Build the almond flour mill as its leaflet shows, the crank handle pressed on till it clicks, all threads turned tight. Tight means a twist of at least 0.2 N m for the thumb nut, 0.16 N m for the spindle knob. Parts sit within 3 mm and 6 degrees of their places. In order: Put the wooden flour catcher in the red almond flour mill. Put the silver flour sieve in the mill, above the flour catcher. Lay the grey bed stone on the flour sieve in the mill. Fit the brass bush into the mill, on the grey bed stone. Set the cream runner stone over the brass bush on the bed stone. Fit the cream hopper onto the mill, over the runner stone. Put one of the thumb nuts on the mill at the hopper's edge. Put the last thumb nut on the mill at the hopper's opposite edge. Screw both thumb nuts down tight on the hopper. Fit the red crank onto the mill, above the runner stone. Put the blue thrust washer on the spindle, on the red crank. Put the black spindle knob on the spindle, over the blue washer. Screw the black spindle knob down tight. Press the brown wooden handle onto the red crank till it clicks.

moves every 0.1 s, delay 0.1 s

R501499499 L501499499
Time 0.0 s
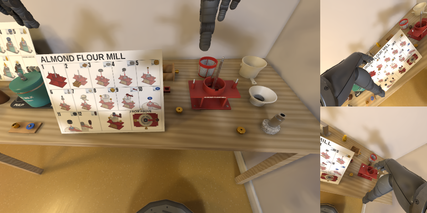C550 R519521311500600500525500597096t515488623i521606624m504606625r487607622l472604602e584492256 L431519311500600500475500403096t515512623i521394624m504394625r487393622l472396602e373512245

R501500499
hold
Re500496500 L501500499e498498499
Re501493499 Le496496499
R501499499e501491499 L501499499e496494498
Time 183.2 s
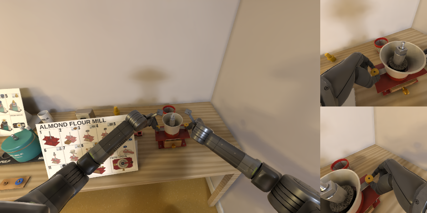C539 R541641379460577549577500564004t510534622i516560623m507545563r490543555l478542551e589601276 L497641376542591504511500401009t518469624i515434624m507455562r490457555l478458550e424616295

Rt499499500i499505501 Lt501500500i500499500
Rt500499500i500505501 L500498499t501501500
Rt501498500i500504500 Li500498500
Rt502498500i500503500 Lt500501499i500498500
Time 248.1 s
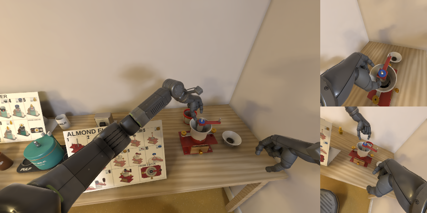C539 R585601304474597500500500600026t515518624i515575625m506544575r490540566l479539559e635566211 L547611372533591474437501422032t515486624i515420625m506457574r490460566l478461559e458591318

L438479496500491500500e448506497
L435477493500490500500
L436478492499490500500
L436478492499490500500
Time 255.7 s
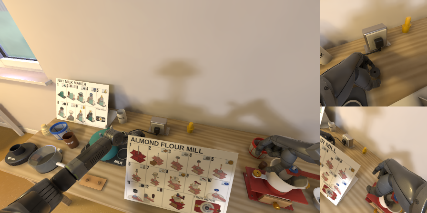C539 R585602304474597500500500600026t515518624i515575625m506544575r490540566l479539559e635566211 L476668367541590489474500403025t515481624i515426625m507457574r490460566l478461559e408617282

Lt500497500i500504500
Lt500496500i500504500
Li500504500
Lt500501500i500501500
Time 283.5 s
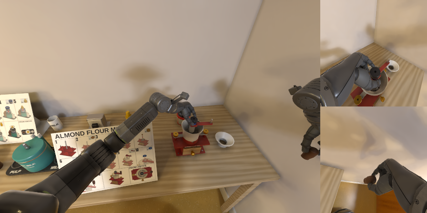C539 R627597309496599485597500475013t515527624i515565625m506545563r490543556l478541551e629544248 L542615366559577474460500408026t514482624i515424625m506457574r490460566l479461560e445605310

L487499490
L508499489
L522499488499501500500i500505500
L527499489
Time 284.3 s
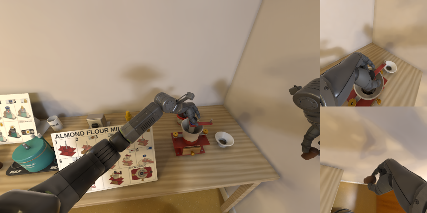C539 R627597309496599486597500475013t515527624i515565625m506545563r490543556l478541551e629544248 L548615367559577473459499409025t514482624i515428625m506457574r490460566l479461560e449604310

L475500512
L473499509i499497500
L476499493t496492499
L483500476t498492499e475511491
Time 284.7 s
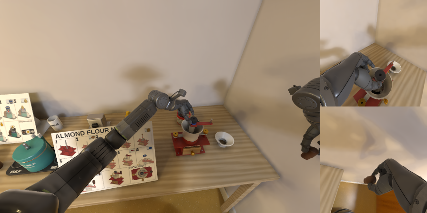C539 R627596309496599485597500475013t515527624i515565625m506545563r490543556l478541551e629544248 L539615370559576474460499408028t515483624i515424625m506457574r490460566l479461560e444604310

L498499473t500498500
L512498481t501501500
L522498487
L526499489i502506500
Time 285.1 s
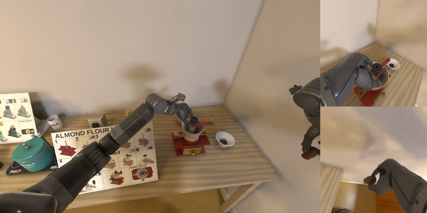C539 R627596309496599485597500475013t515527624i515565625m506545563r490543556l478541551e630544248 L540615363559577474460500408030t515482624i513416625m506457574r490460566l479461560e441606308

L524499503i503511500
L516499521i503511499
L500498525i501503500
L485499518i500499500
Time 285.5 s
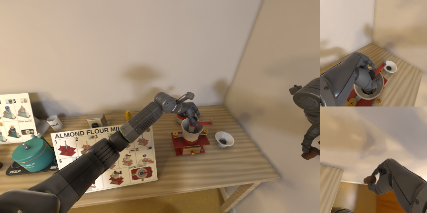C539 R627596309496599486597500475013t515527624i515565625m506545563r490543556l478541551e629544248 L547615368558577473459499409026t516483624i516427625m506457574r490460566l479461560e449603312

L476499512
L473498508t497495500i499498500
L475499493t496491500
L482500476t498491499
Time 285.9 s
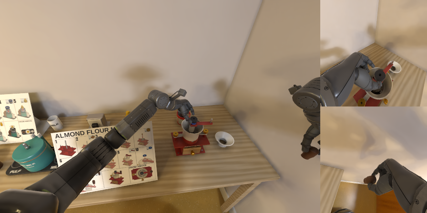C539 R627596309496599485597500475013t515527624i515565625m506545563r490543556l478541551e629544248 L540615371559577474460500408030t515485625i515425625m506457574r490460566l479461560e446603312

L498500473t500498500
L513498481t501501500
L522499487
L526499489i502506500
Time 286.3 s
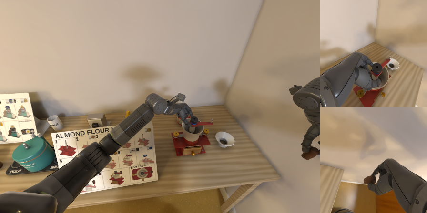C539 R627596309496599485597500475013t515527624i515565625m506545563r490543556l478541551e630544248 L540615363559577475460500408030t515481624i513416625m506457574r490460566l479461560e442606308

L524500503i503512500
L516499520i502511500
L500498525i501503500
L485499518i500499500
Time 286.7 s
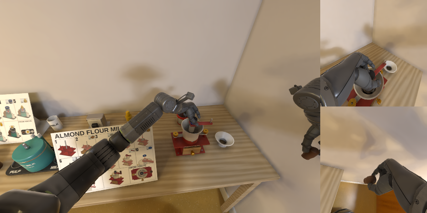C539 R627596309496599486597500475013t515527624i515565625m506545563r490543556l478541551e629544248 L547615368558577473459499409026t516483624i516427625m506457574r490460566l479461560e450603311

L476499512i499497500
L473499509t497496499
L475499493t496492499
L482500476t497491499
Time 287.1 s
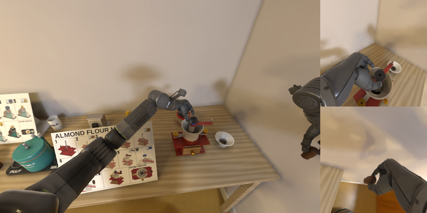C539 R627596309496599485597500475013t515527624i515565625m506545563r490543556l478541551e629544249 L540615371559576474460500409030t516485624i515424625m506457574r490460566l479461560e446603311

L498499473t499498500
L513498481t500501500e503503497
L522499487
L527499489t501501500i502506500
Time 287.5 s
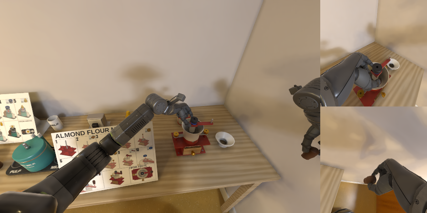C539 R627596309496599485597500475013t515527624i515565625m506545563r490543556l478541551e630544248 L540615363559577475461500408030t514482624i513416625m506457574r490460566l479461560e442607308

L524500503i503511500
L516499520i503511500
L500498525i500503500
L485499518i499499500
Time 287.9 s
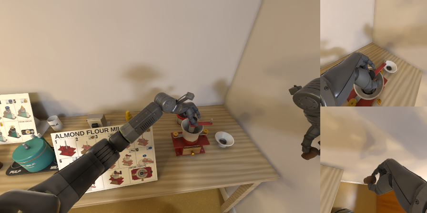C539 R627597309496599486597500475013t515527624i515565625m506545563r490543556l478541551e629544248 L548616367558577473459499409026t515482624i516427625m506457574r490460566l479461560e449604311

L475499512
L472498509t497495500i500498500
L475499493t496491500
L483500476t498492500
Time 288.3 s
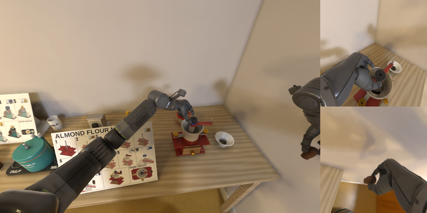C539 R627596309496599485597500475013t515527624i515565625m506545563r490543556l478541551e629544249 L539615371559577474460500408029t515485624i515425625m506457574r490460566l479461560e446603312

L499500472t500498500
L513498481t501501500
L522499486
L526499489i502506500
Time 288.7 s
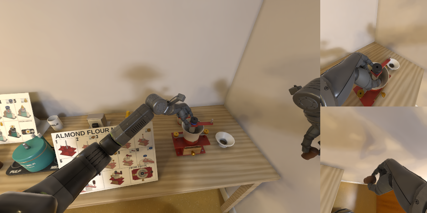C539 R627596309496599485597500475013t515527624i515565625m506545563r490543556l478541551e630544248 L540615363559577475461500408030t515481624i513417625m506457574r490460566l479461560e442607308

L524500503i502512500
L517499521i502512500
L500498525i500503500
L486498516i500498500
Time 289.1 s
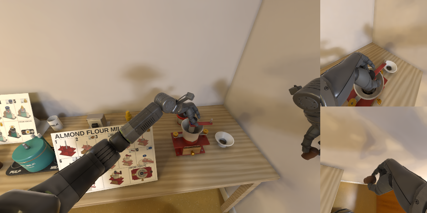C539 R627596309496599486597500475013t515527624i515565625m506545563r490543556l478541551e629544248 L548616367559577473459499409025t515482624i516427625m506457574r490460566l479461560e449605310

L481500500
L484499490
L491499490t497495499
L497499494t499498500
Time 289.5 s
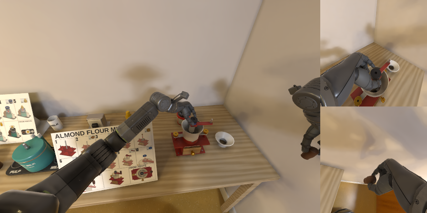C539 R627596309496599485597500475013t515527624i515565625m506545563r490543556l478541551e629544248 L542616366559576474460500409027t515482624i515424625m506457574r490460566l479461560e446605310

hold
Lt500501500
hold
L492498498
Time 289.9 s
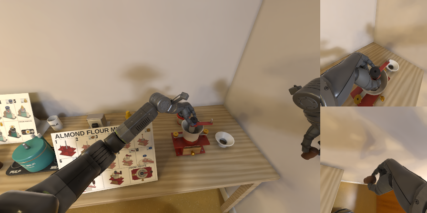C539 R627597309496599485597500475013t515527624i515565625m506545563r490543556l478541551e629544248 L542616366559577473459499409027t515482624i515424625m506457574r490460566l479461560e445605309

L480497494501500499500e481502497
L482497491
L498498489
L516499488i500504500
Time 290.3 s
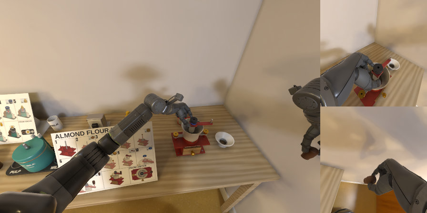C539 R627596309496599485597500475013t515527624i515565625m506545563r490543556l478541551e629544248 L537615364559576475460501408029t515483624i515420625m506457574r490460566l479461560e440606308

L525499487
L526500495i502511500
L522500513i502513500
L509499524i501508499
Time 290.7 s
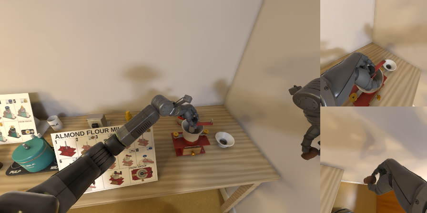C539 R627597309496599485597500475013t515527624i515565625m506545563r490543556l478541551e629544248 L546616362559576474460500409027t515483624i515424625m506457574r490460566l479461560e445607308

L492498522i500499500
L479499514
L473499511t499497500i500497500
L474498501t497493499
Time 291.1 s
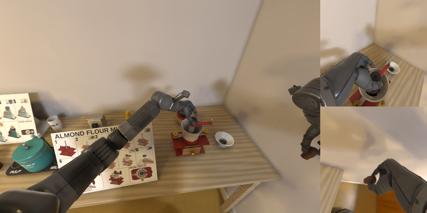C539 R627597309496599485597500475013t515527624i515565625m506545563r490543556l478541551e629544248 L543616370559576474459500409033t518489625i515426625m506457574r490460566l479461560e448603311

L478499484t497491499
L491499473t499496500
L506499476t500500501
L518498485
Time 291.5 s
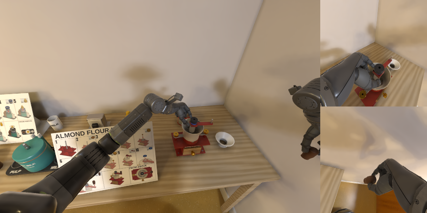C539 R627597309496599485597500475013t515527624i515565625m506545563r490543556l478541551e629544248 L537616364559576475460501408026t515481624i515423625m506457574r490460566l479461560e440606308

L525499486
L526500495i502509501
L523500512i502512500
L509498525
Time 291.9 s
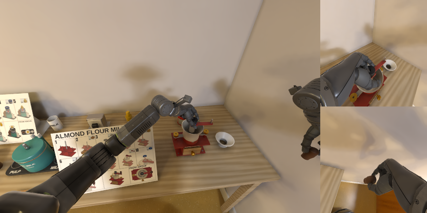C539 R627597309496599485597500475013t515527624i515565625m506545563r490543556l478541551e629544248 L546616362559576474460500409027t515482625i515423626m506457574r490460566l479461560e445607308

L492498522i500501500
L478499514t500500499i499498500
L473499511
L473498502t497494499
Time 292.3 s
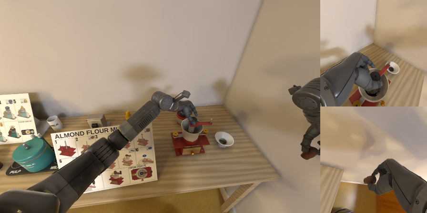C539 R627597309496599485597500475013t515527624i515565625m506545563r490543556l478541551e629544249 L543616370559576474459500409033t518489625i515425625m506457574r490460566l479461560e448603311

L478499484t496491499i500499500
L490500473t499496500e481510491
L506499476t500499500
L518498485t501501500
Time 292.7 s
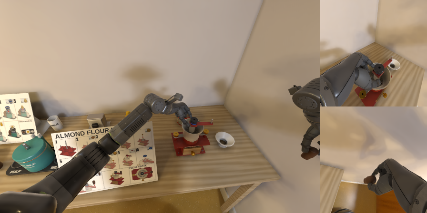C539 R627597309496599485597500475013t515527624i515565625m506545563r490543556l478541551e629544248 L537616364559576475460501408026t514481624i514423625m506457574r490460566l479461560e440606308

L525499487
L526499495i503509500
L523499512i503512500
L509498524
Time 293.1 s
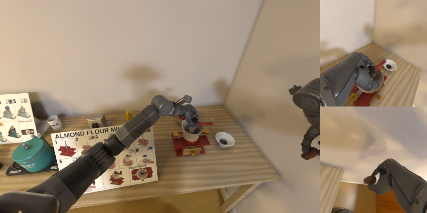C539 R627597309496599485597500475013t515527624i515565625m506545563r490543556l478541551e629544248 L546616362559576474460500409027t515482624i515423625m506457574r490460566l479461560e445607308

L492499522i500501500
L478499515i499498500
L473499512
L473499502t495494500
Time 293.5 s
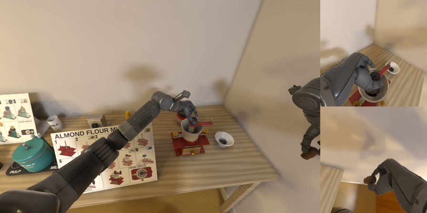C539 R627597309496599485597500475013t515527624i515565625m506545563r490543556l478541551e629544249 L543616370559576474459500409033t520489625i515425625m506457574r490460566l479461560e448603311

L476499485t494491499
L489499473
L506499476t500499500
L519499484t501501500
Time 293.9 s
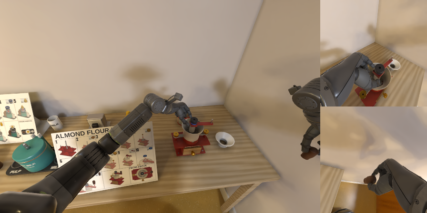C539 R627596309496599485597500475013t515527624i515565625m506545563r490543556l478541551e630544248 L537616364559576475460501408026t514481624i515424625m506457574r490460566l479461560e441606308

L526499486
L530499493t501501500
L527500510i503510500
L511499523i502509500
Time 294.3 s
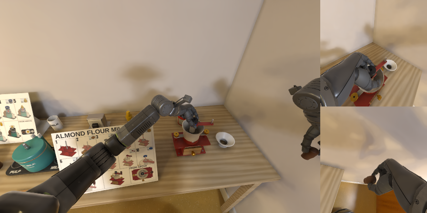C539 R627597309496599485597500475013t515527624i515565625m506545563r490543556l478541551e630544248 L546616362559576474460500408028t515482624i514422625m506457574r490460566l479461560e446607308

L492498522i500501500
L478499515
L472499512
L472499502t494494499i500499500
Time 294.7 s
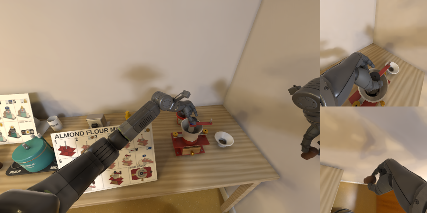C539 R627597309496599486597500475013t515527624i515565625m506545563r490543556l478541551e629544249 L543616370559576474459500409033t520489625i515425625m506457574r490460566l479461560e448603311

L477498485t494490499e475508493
L490499473t498495500e481510491
L506499476t500499500
L518498484t501501500
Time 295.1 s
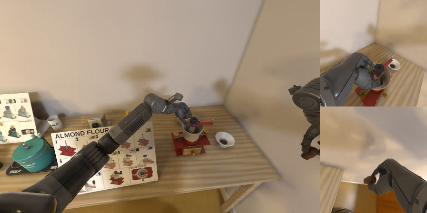C539 R627596309496599485597500475013t515527624i515565625m506545563r490543556l478541551e630544248 L537616364559576475460501408026t514481624i515423625m506457574r490460566l479461560e440606308

L525499486
L529499494i503506500
L526500511i503511500
L511499524i502509500
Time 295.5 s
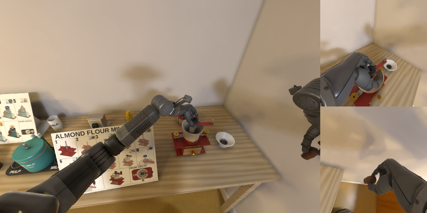C539 R627596309496599485597500475013t515527624i515565625m506545563r490543556l478541551e629544248 L546616362559576474460500408027t515482624i515422625m506457574r490460566l479461560e445607308

L492498522i500501500
L481499509
L481499495t498498500i499498500
L486499490
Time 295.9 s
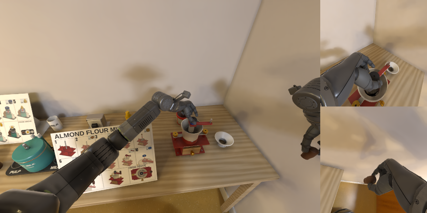C539 R627597309496599485597500475013t515527624i515565625m506545563r490543556l478541551e629544248 L544616369559576474460500409030t518486624i516425625m506457574r490460566l479461560e447603311

L494499492t497496500
Lt500499500
hold
hold
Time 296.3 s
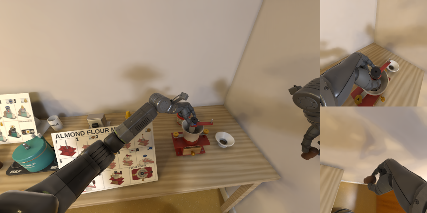C539 R627597309496599485597500475013t515527624i515565625m506545563r490543556l478541551e629544248 L542616366559576474460500409026t515482624i515425625m506457574r490460566l479461560e445605309

L487499495
L478499491500500501500
L488499489
L508499488500500500500
